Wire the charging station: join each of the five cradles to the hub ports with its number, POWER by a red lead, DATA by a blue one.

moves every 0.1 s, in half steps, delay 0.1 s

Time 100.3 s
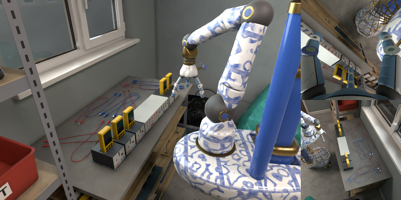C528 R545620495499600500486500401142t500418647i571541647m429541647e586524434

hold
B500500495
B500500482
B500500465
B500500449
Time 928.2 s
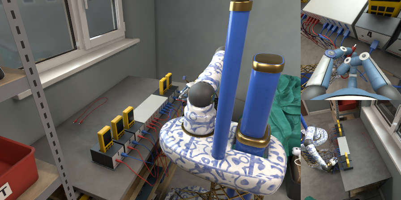C528 R545671571423558474523563574011t500495643i482489595m495514647e594584525

R482500510
R490498506
R495500504
hold
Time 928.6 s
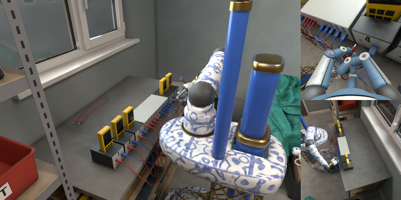C528 R542671573423558474523563574011t500495643i482489595m495514647e592584526

hold
hold
hold
hold
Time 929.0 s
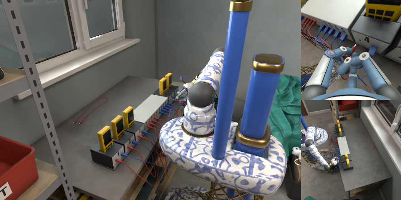C528 R542671573423558475523563574011t500495643i482489595m495514647e592584526

hold
hold
hold
hold
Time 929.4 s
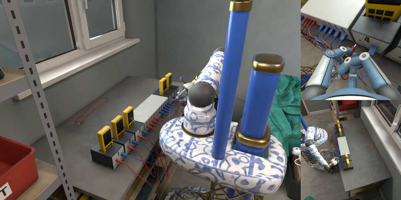C528 R542671573423558475523563574011t500495643i482489595m495514647e592584526

hold
hold
hold
hold
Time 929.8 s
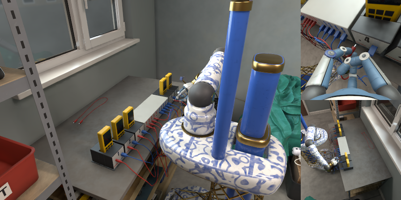C528 R542671573423558475523563574011t500495643i482489595m495514647e592584526

hold
hold
hold
hold
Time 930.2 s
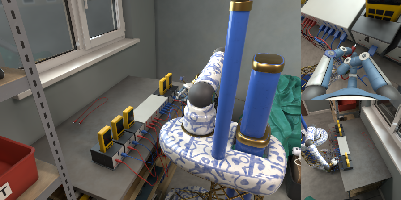C528 R542671573423558475523563574011t500495643i482489595m495514647e592584526

hold
hold
hold
hold
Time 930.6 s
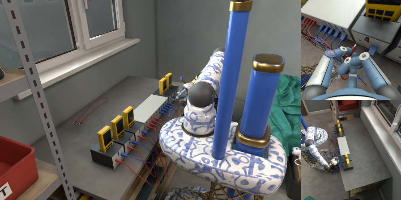C528 R542671573423558475523563574011t500495643i482489595m495514647e592584526

hold
hold
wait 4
R497504503498500501500
R492510507497498500500
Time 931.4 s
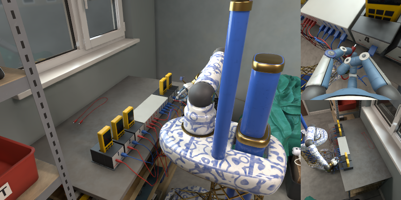C528 R542671573423558475523563574011t500495643i482489595m495514647e592585526

R491508508e495514504
R492502507
R493500504
R493500504
